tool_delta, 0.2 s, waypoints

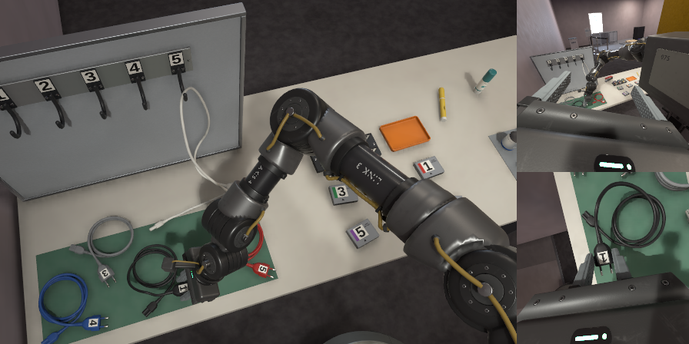R -121 986 186, -46 88 -13, -27 0 96, 33. L 83 460 -301, 4 7 100, 95 31 -6, 110. Camera 1042, 5 89 44, 100 -5 0

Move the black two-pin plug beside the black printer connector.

R490497514506499490468 L500500500
